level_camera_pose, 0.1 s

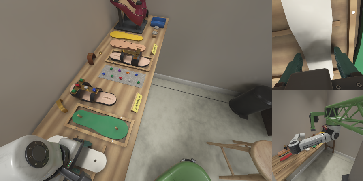R -193 424 -24, 0 100 0, 27 0 96, 74. Base. Head -28 60. Camera 448, 0 87 50, 100 0 0
R452606244500600500527500596074 B500500500 E500500

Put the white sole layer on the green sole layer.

R452606244500600500527500596052
